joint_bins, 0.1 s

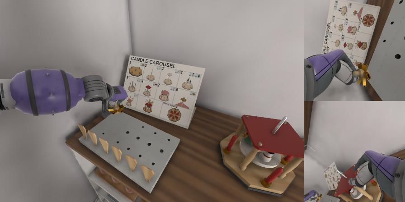R joints 1 58 37 85 139 -58 3, 437 -456 1020, 32 93 -18, 95 -33 1, 15, tips 15 26 125, 15 68 126, 7 43 74, -10 41 66. L joints 118 51 -106 95 42 -44 19, 650 258 929, 36 45 -82, -78 63 0, 3, tips 15 -33 124, 16 -59 125, 6 -44 64, -10 -42 57. Torso joints 419. Base. Head 9 36. Camera 177 14 1315, 80 12 -59, 15 -99 0

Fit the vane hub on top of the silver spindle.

127 127 129 127 128 126 127 40 128 128 128 128 128 128 128 128 128 128 128 128 128 129 128 131 127 126 129 1 128 128 128 128 128 128 128 127 128 128 127 127 128 125 126 126 128 128
